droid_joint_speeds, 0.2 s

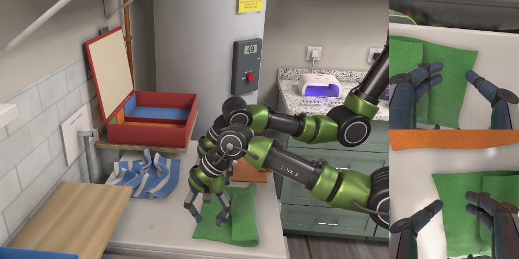R joints -16 18 89 -10 -72 -163, 606 -86 46, -8 0 -100, -100 1 8, 35, tips 0 -27 146, 12 26 147, -12 26 147. L joints -16 18 88 -10 -71 -164, 608 84 46, -7 0 -100, 100 0 -7, 35, tips 0 27 145, 12 -26 146, -12 -26 146. Torso joints 670. Base. Camera 561 791 628, 11 -90 -42, -99 -13 1

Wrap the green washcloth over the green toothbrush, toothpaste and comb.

[-0.04, -0.13, 0.05, -0.10, 0.25, 0.07, 0.77, 0.000, 0.019, -0.007, 0.000, -0.016, -0.005, 0.000, -0.018, -0.005, -0.01, -0.09, 0.00, -0.04, 0.28, 0.03, 0.76, 0.000, -0.020, -0.005, 0.000, 0.013, -0.002, 0.000, 0.013, -0.002, 0.000, 0.000, 0.000, 0.00]
